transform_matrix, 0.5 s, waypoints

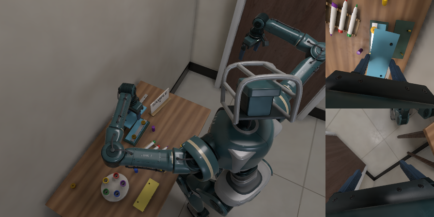R 367 -445 244, 0 0 -100, 0 100 0, 110. L 462 270 143, 0 -1 -100, 94 34 0, 55. Base. Camera -154 508 1158, 46 -31 -83, -58 -81 -2
right matrix: -1.000 0.000 0.001 0.367 0.000 1.000 0.000 -0.445 -0.001 0.000 -1.000 0.244; gripper: 0.110
left matrix: -0.344 0.939 -0.001 0.462 0.939 0.344 -0.011 0.270 -0.010 -0.005 -1.000 0.143; gripper: 0.055
base: 0.000 0.000 0.000

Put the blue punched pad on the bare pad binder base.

left matrix: -0.443 0.897 0.003 0.499 0.897 0.443 -0.001 0.331 -0.002 0.002 -1.000 0.073; gripper: 0.045
